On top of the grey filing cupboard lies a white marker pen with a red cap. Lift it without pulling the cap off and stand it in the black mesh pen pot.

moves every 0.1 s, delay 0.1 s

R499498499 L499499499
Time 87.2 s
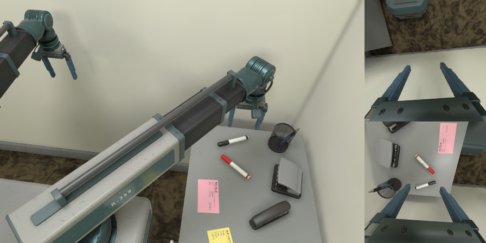C552 R554686392500600500401500514080e534623374 L383686453500600500401500514080e379623429

R499498498499498499500
R498498496497494498500
R498498493494490496500
R498497492492487495460 L500499499
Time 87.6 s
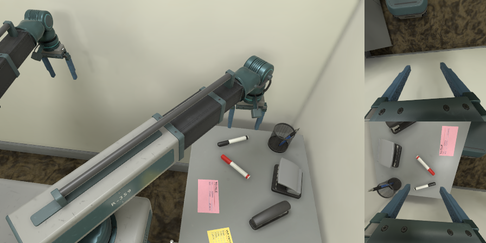C552 R553686391502600497400502508080e533623375 L383686453500600500401500514080e379623429

R498496491491485495500
R498495491490485495500
R498494491490485495500
R498493492490485495500
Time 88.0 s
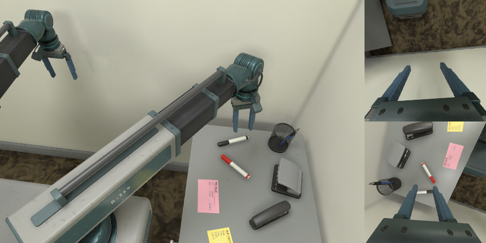C552 R553685387511598484401509487040e528623378 L383686453500600500401500514080e379623429

R499492492490486496500
R499491492489486496500
R499490492489486496500
R499489493489486496500
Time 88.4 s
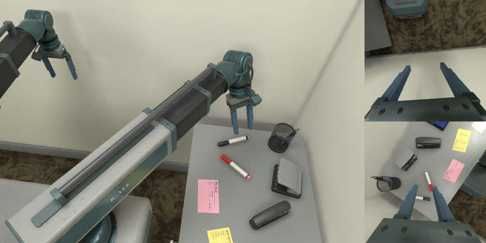C552 R552682384521594473407510464040e523623382 L383686453500600500401500514080e379623429

R499488494489486496500
R499487494488486496500
R499487494488486496500
R499486494488487497500
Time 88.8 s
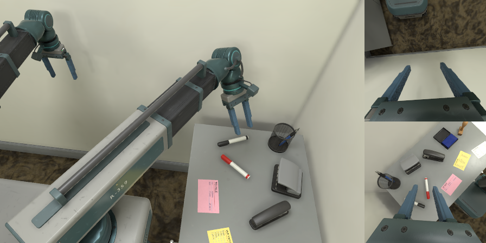C552 R552678382533587463417507444040e516623385 L383686453500600500401500514080e379623429

R499486495489489497500
R499488497491491497500
R499491498494494498500
R499495498497497499500
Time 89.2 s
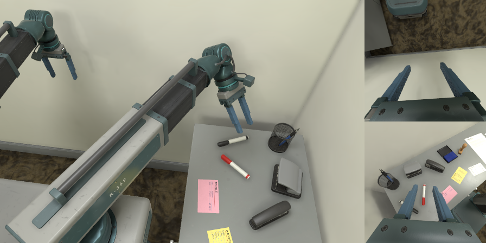C552 R552673381542579456427501432040e511623387 L383686453500600500401500514080e379623429

hold
hold
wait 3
R500502499 L499502499
R500507499e501508501 L499506499e500508500
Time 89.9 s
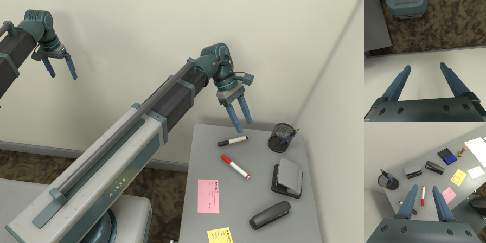C552 R552673381543579456428500431040e510623387 L383686453500600500401500514080e379623429

R499512499e501513501 L500512499e500513500
R499517499e500518501 L500517499e500518500
R499522499e501522500 L500522499e500522500
R500526499e502523499 L499525499e500523500
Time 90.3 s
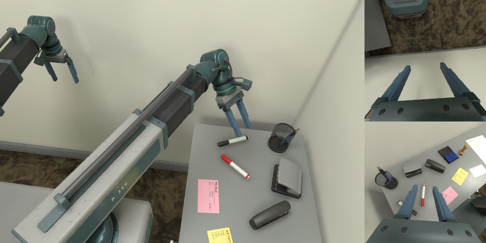C552 R552679381543579456428500431040e510628387 L383692453500600500401500514080e379628429

R500528499e503523498 L499528499e500523500
R500527499e502522499 L499528499e500522500
R499526499e501523500 L500529499e500523500
R499525499e501523500 L500528500e500523500
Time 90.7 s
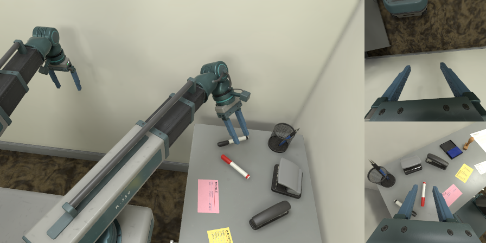C552 R552690381542580457428500431040e511638386 L383702453500600500401500514080e379638429

R499525499e501523501 L500528500e500523500
R500524500e501522501 L499527499e500522500
R500524500e501522501 L499527499e500522499
R499526499e501522500 L500528499e500522500
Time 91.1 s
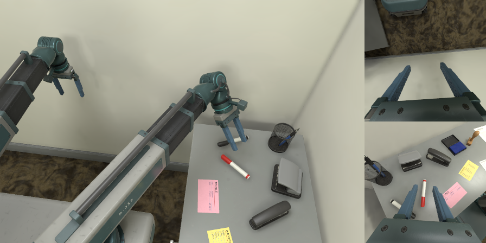C552 R552700381542580457428500431040e510648386 L383712453500600500401500514080e379648429

R499525499e501522499 L500528499e500522500
R500524499e501522500 L500527499e500522500
R500525499e501523500 L499528499e500523500
R499525499e501523500 L499528500e500523500
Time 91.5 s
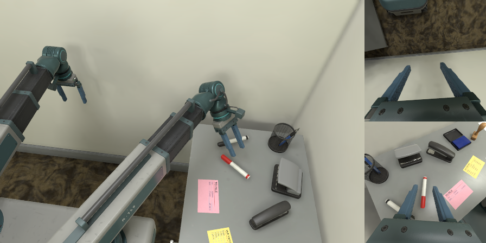C552 R552710381542580457428500431040e510658386 L383722453500600500401500514080e379658429

R499525499e501522500 L500527499e500522500
R499524500e501523501 L500527499e500523500
R500524499e501523501 L500527499e500523500
R500524499e501523501 L499526500e500523500
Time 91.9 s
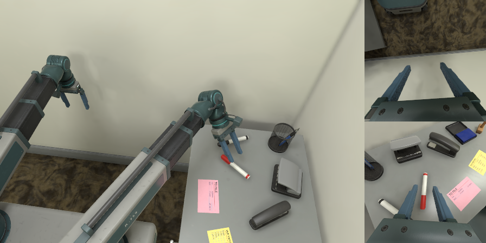C552 R552720381542580457428500431040e510668386 L383732453500600500401500514080e379668428

R500521499e500523501 L499524500e500523500
R499516500e499520503 L500519499e500520500
R499510500e500513502 L500511499e500513500
R500504499e501505501 L500503499e500505500
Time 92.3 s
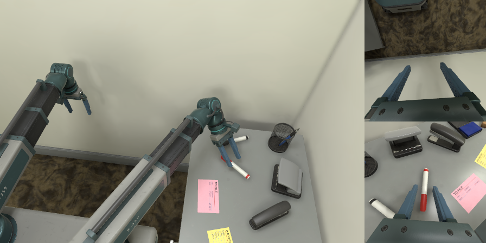C552 R552728381543578456428500431040e510678387 L383741453500600500401500514080e379678429

Re501501500 Le500501500
hold
hold
R499505500503500504500
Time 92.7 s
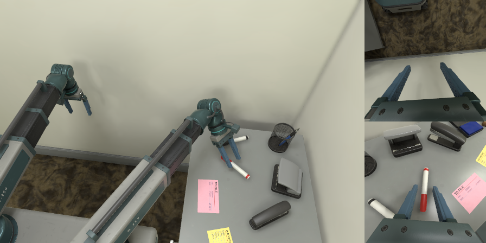C552 R552729381543579456428500431040e510679387 L383742453500600500401500514080e379679429

R499511500506500507500
R500512500507500507500
R500510500507500506500
R500507500505500505500
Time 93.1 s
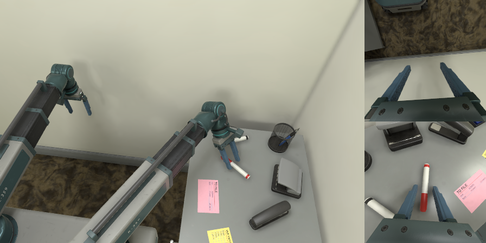C552 R552733381536586463428500431040e513679384 L383742453500600500401500514080e379679429

R499504499503500503500
hold
hold
hold
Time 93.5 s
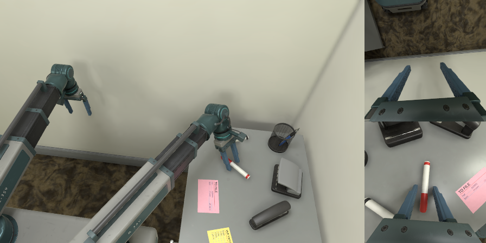C552 R552735381532588466428500431040e515679382 L383742453500600500401500514080e379679429

R500499500500500500472
hold
hold
hold
hold
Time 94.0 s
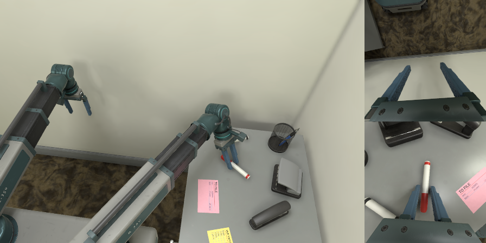C552 R552735381532588466428500431020e515679382 L383742453500600500401500514080e379679429

hold
R499499499500500500493
hold
R500499499500500500504
R500499499
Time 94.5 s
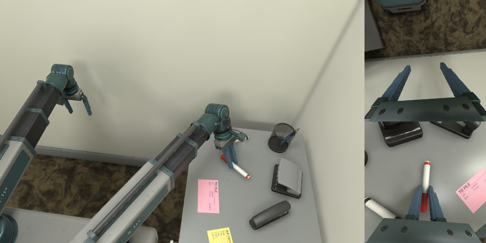C552 R552735381532588466428499431016e515679382 L383742453500600500401500514080e379679429

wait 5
R499497499 L499497499
R499493499e500494500 L499493499e500494500
R500486499e500487500 L500486499e500487500
R500479499e500481501 L500479500e500481500
R500473499e499478502 L500473500e500478500
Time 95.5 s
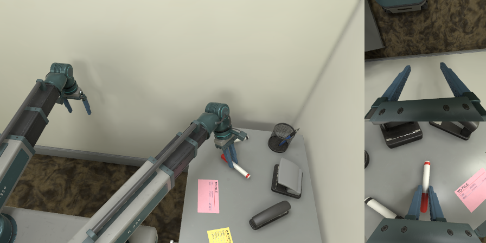C552 R552732381532588466428500431016e515677382 L383740453500600500401500514080e379677428

R499468499e497477503 L499469499e500477500
R500469500e498477503 L499469499e500477500
R500472500e499478501 L499470499e500478500
R500472499e500477500 L500469500e500477500
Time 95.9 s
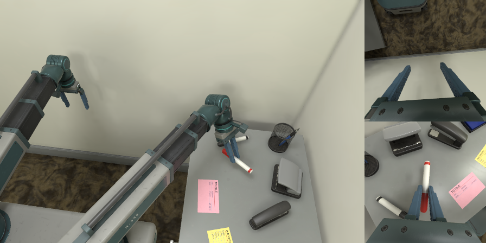C552 R552722381533587465428500431016e515667383 L383730453500600500401500514080e379667429

R499471499e499477500 L500469499e500477500
R499472499e499477500 L500470499e500477500
R499472499e500478500 L500470499e500478500
R500472499e500478500 L500470500e500478500
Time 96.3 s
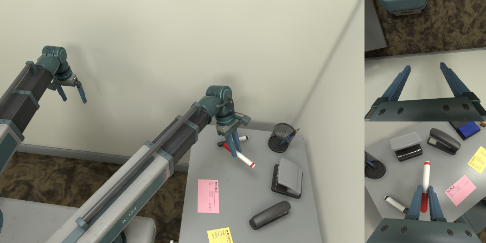C552 R552712381533587465428500431016e515657382 L383720453500600500401500514080e379657429

R500471500e500477501 L499469499e500477500
R500472499e500477501 L499470499e500477500
R499475499e501478499 L499473499e500478500
R499481499e502480497 L500479499e500480500
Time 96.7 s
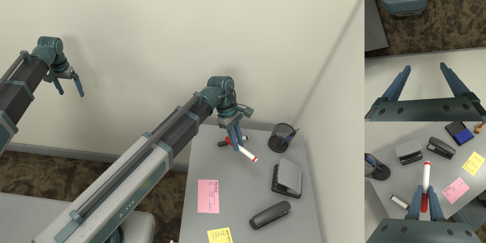C552 R552702381533588465428499431016e515647383 L383710453500600500401500514080e379647429

R500489499e501489499 L500488499e500489500
hold
hold
hold
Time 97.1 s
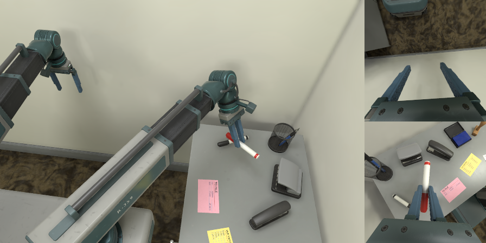C552 R552697381532588466428499431016e515641382 L383704453500600500401500514080e379641429

hold
R502501503505503500500
R505504508509505500500
R508506512513507500500
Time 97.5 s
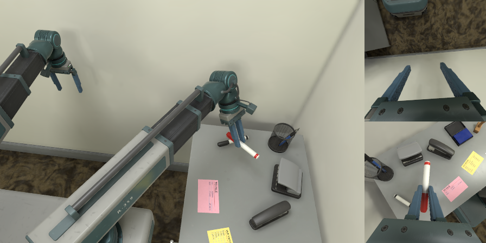C552 R553698382532590469426503433016e516642382 L383704453500600500401500514080e379642429

R510506516516508500500
R511505516518509500500
R511504516518509500500
R511502516517510500500
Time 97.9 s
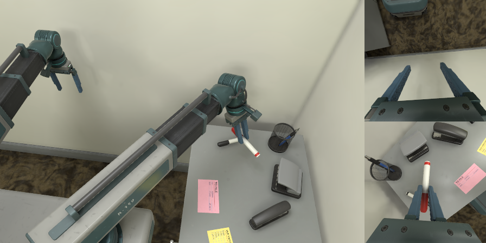C552 R557701389529595486419517444016e521642379 L383704453500600500401500514080e379642429

R511500516516510500500
R511499515516510501500
R512497514517511501500
R513496514516511501500
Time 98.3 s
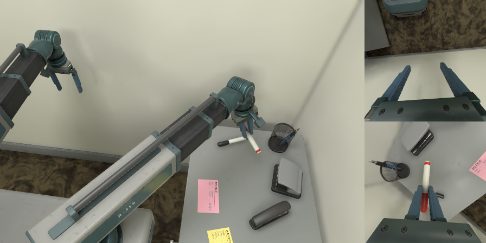C552 R562702395528596505411528463016e526642375 L383704453500600500401500514080e379642429

R513494514516511501500
R513493514516511501500
R513492512516511502500
R514491511516511502500
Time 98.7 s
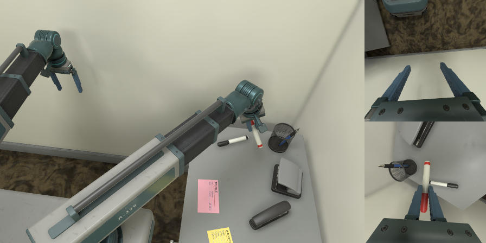C552 R568700402529593522407533485016e530642371 L383704453500600500401500514080e379642429

R515490510515512502500
R516488509515512502500
R516487509515512502500
R516486507515511502500
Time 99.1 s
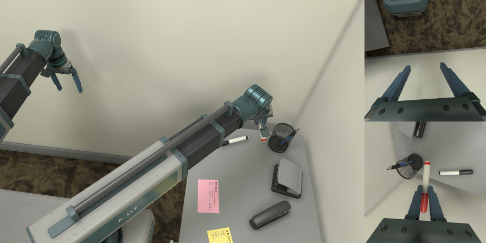C552 R575697406532587537405531509016e535642367 L383704453500600500401500514080e379642429

R517485506515511502500
R517484505515512503500
R518484504515512503500
R518483502515512503500
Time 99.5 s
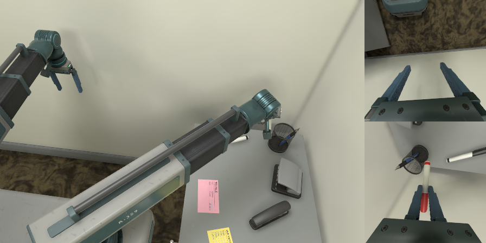C552 R583691409536579550408523531016e539642363 L383704453500600500401500514080e379642429

R519482501515512503500
R519482500515512503500
R520481499515511503500
R520481497515511503500
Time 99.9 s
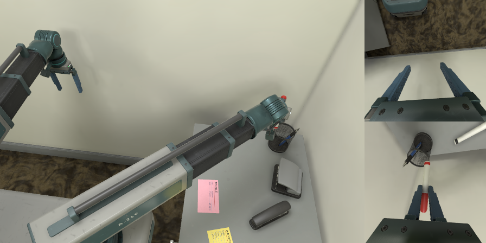C552 R591685409543568559414510551016e542642359 L383704453500600500401500514080e379642429

R520481496515511503500
R516483496513510503500
R513486495510508502500
R507491497
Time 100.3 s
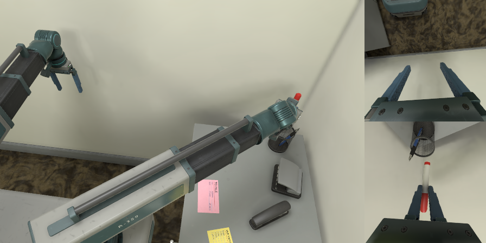C552 R599678408549558565423495564016e546642355 L383704453500600500401500514080e379642429

R502495498502502500500
R499498499
hold
hold
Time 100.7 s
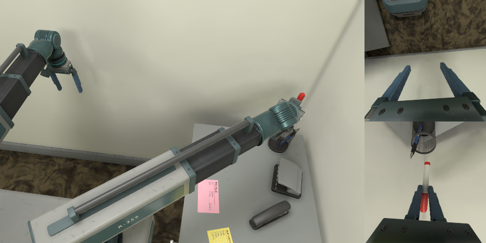C552 R601677408551556565425492566016e546642354 L383704453500600500401500514080e379642429

R499502499e500504500 L499502499e500504500
R499509499e500510500 L499509499e500510500
R499516499e501518500 L499517500e500518500
R499523499e501522501 L499524500e500522500
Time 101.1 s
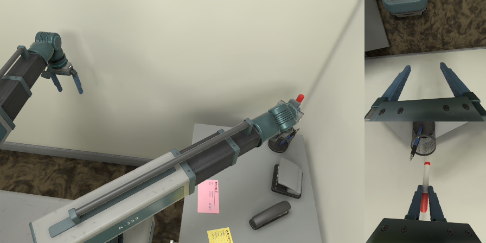C552 R600680407551556565425492566016e546643354 L383707453500600500401500514080e379643429

R500528499e502523502 L499528499e500523500
R500527500e502523502 L499528499e500523499
R499524500e501522501 L500528499e500522500
R499523499e500522500 L500528499e500522500
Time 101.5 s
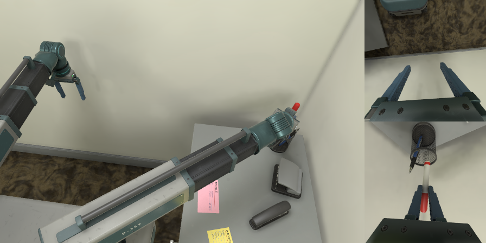C552 R601691408551558564425493566016e547653354 L383717453500600500401500514080e379653429

R499523499e500522500 L500527499e500522500
R499524499e501523500 L499528499e500523500
R499523499e500522500 L499527499e500522500
R499522499e500522499 L499526499e500522500
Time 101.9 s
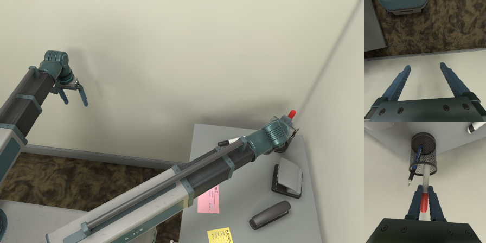C552 R600701408551558564425493566016e546663354 L383727453500600500401500514080e379663429

R500517499e499522498 L499521500e500522500
R500510499e499515498 L499513500e500515500
hold
hold
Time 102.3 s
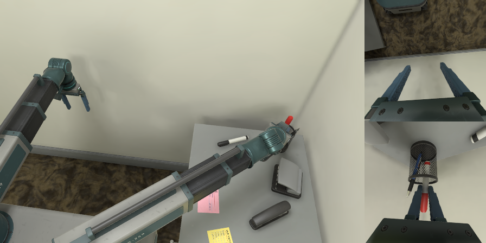C552 R601707408551556565425493566016e546672354 L383735454500600500401500514080e379672429

R500504501498499503500 L500498499
R501510502496499506500
R502513503496499508500
R501512503496499508500
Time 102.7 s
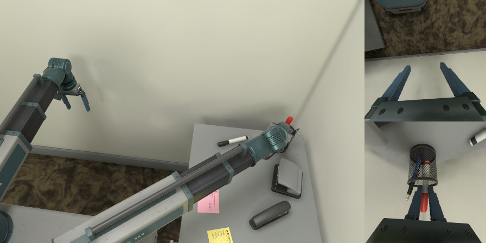C552 R601710408547561564425490565016e548672355 L383735453500600500401500514080e379672429

R501510502496499507500
R500507501497499505500
R500504500498499504500
R499502500499499502510
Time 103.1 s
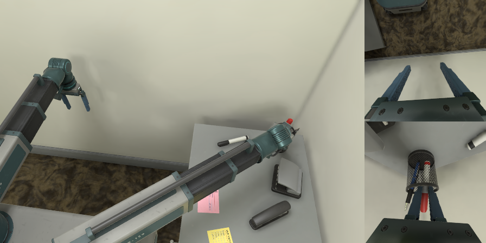C552 R602715409540568561425486565016e554672358 L383735453500600500401500514080e379672429

R499500499499500501506
R499499499
hold
hold
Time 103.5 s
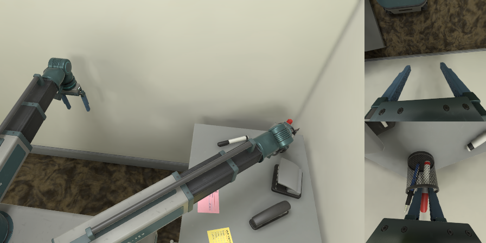C552 R602716409539569560425486565019e555672359 L383735453500600500401500514080e379672429

hold
hold
hold
hold
hold
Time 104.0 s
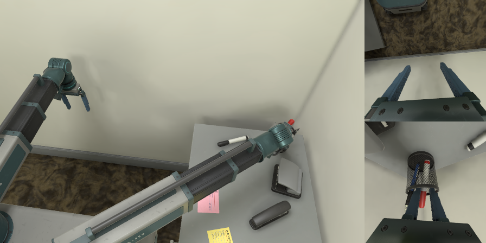C552 R602716410539569560425486565022e555672359 L383735453500600500401500514080e379672429

R500494499e501496500 L499495499e500496500
R500487499e501490500 L499488499e500490500
R499480499e500482500 L499480499e500482500
R499473499e499478499 L499474499e500478500
R499469499e498477497 L499470499e500477500
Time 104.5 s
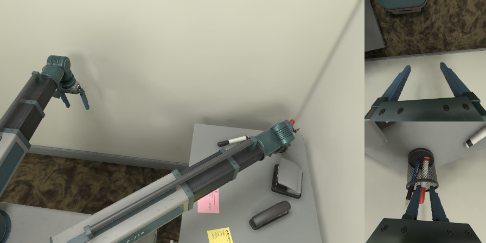C552 R602712409539569560425486565022e555668359 L383730453500600500401500514080e379668429

R499469499e499477498 L500470499e500477500
R499471500e499478499 L500470500e500478500
R500472500e500478500 L500470500e500478500
R500471499e500477499 L499469499e500477500
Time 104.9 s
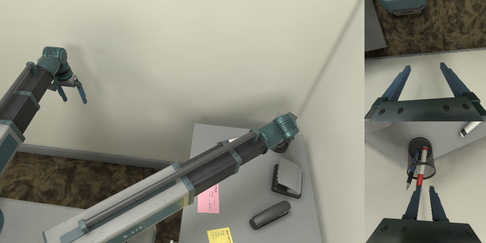C552 R602701410540568561425486564022e554658358 L383720453500600500401500514080e379658429

R499472499e500478499 L499469499e500478499
R499473499e500478499 L499470499e500478500
R499475499e501478501 L499472499e500478500
R499479499e502478502 L499477499e500478500
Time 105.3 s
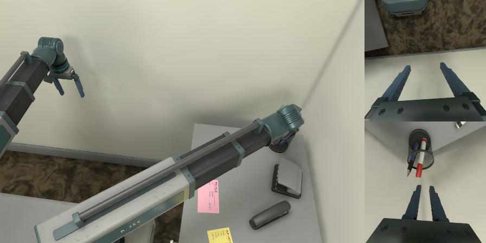C552 R602691410540568561425486564022e554648358 L383710453500600500401500514080e379648429

R499487499e501487502 L499486499e500487500
hold
hold
hold
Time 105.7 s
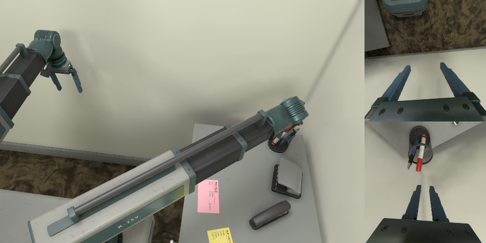C552 R602685409539569560425486565022e555642359 L383704453500600500401500514080e379642429

hold
hold
hold
hold
